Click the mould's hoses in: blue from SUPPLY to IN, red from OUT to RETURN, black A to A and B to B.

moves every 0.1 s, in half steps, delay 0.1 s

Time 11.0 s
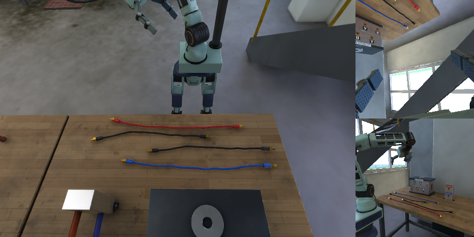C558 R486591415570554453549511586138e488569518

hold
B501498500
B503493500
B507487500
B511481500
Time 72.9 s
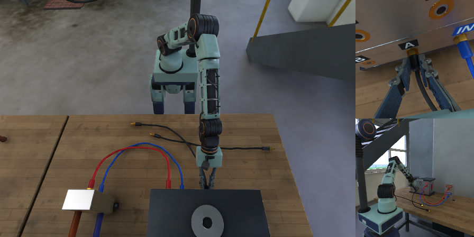C558 R525693285499580440400500503019e519587400

hold
hold
R501500503500500500517
R500500500
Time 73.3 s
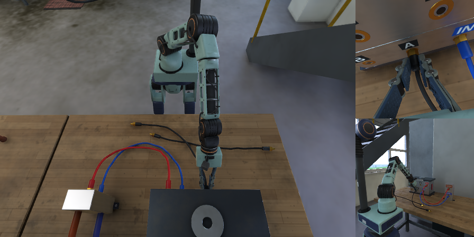C558 R525693285499580440400501502022e519587400

hold
R500500500
R498488506
R498472513
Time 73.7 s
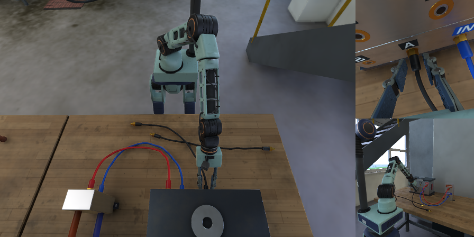C558 R525692286499580440400501502036e519587399

R498448525
R495428537500504500500
R490412548500516500500
R483408556499526502500
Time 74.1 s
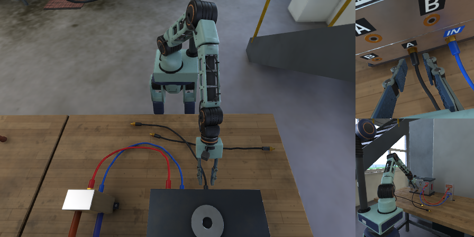C558 R524680292498580440400501505036e518580407

R474410562499532502500
R465416565499536502500
R454424570499540502500
R448436573501540503500
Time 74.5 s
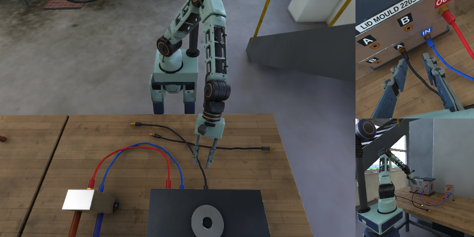C558 R517659308482579442405501532036e525570429

R439448575501538503500
R430458574499538502500e509486563
R422470576499538502500
R419484576501538503500
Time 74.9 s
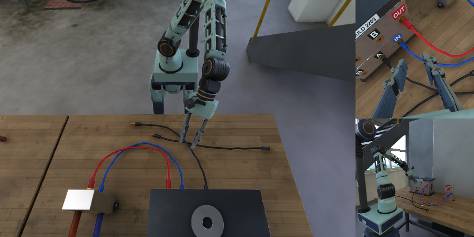C558 R502650325467579449417502556036e525565443

R414496573501538503500
R413504572501538503500
R412512569501538503500
R413518568501538503500
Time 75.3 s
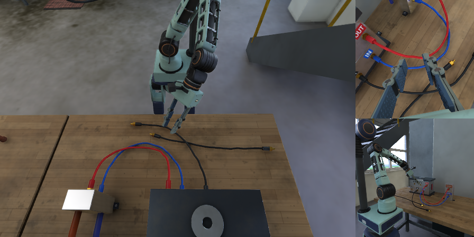C558 R484651341453579460436501577036e526565450

R411524567501538503500
R413530565501538503500
R415538564501538503500
R420544560501538503500
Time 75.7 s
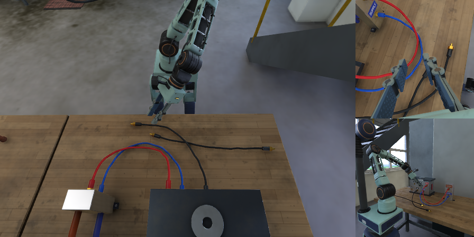C558 R465658355443578475460500592036e531568449

R424552558499536502500
R428562556499536502500
R437574550501536503500
R447582542502536501500
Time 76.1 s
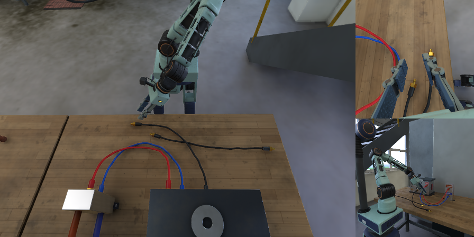C558 R450669366438578489483501599036e535572441

R460586532500530500500
R473584523500522500500
R486572515500512500500
R494556506500504500500
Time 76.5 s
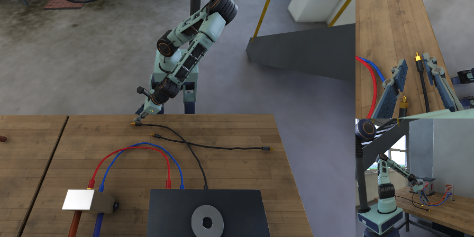C558 R442688372436577503504500600036e538583423

R498538503
R499522502
R500510500
hold
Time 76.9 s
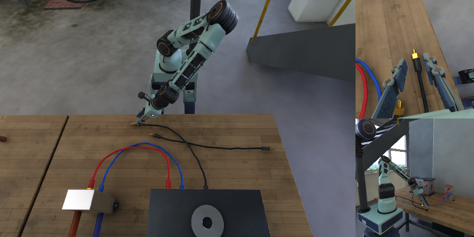C558 R442696373436577503505500600036e539588416

hold
R498508499
R496520499499500497500
R496532499
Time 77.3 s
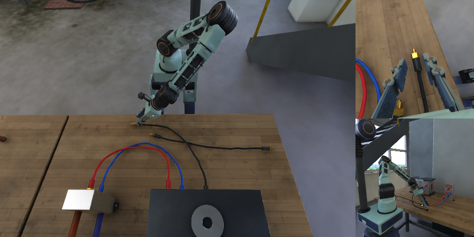C558 R441698373437578503505500600036e538588414

R494538501499500497500
R497534501499500497500
R497528501
R500516500
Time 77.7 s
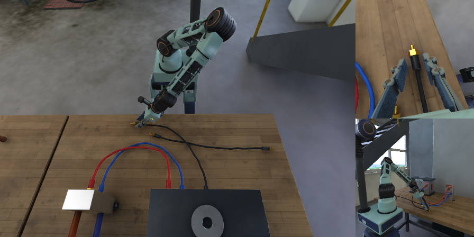C558 R441704373438578503505500600036e537591410

R500508500
R500504500
hold
hold
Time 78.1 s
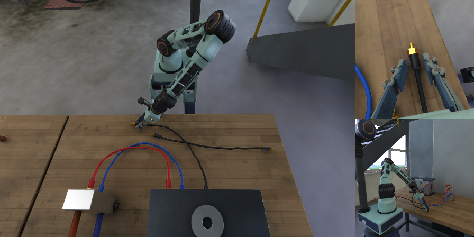C558 R441706373438579503505500600036e537592409

hold
R500500500500500500464
hold
hold
hold
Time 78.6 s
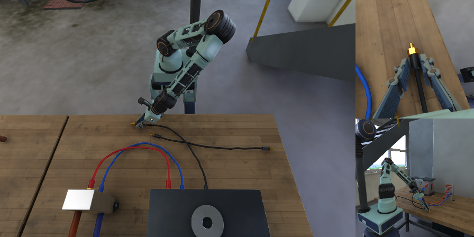C558 R441706373438579503505500600020e537592409

hold
hold
hold
hold
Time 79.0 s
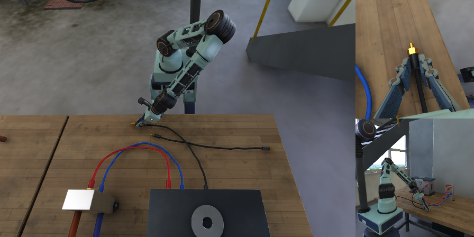C558 R441706373438579503505500600019e537592409

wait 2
R500492500
R501480498
R507458497
R514432493500496500500
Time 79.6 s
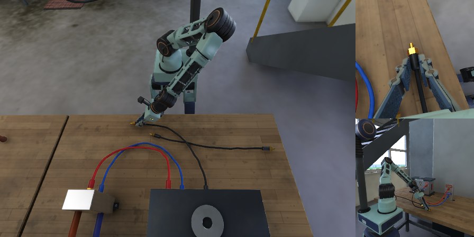C558 R441702372438579503505500600019e537589412

R529416485500488500500
R543412478502476501500
R556418469501468503500
R567424463499464502500
